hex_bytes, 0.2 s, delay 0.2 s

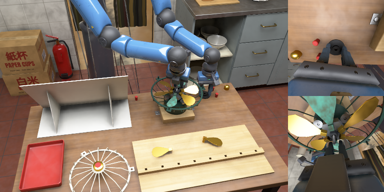R 152 756 929, 14 91 38, -94 0 35, 20. L 304 883 1011, 0 100 0, -100 0 -2, 37. Base. Camera 901, -1 67 75, 100 1 0

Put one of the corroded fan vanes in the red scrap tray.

800804804800800800FFF80080080080080080099D800800800
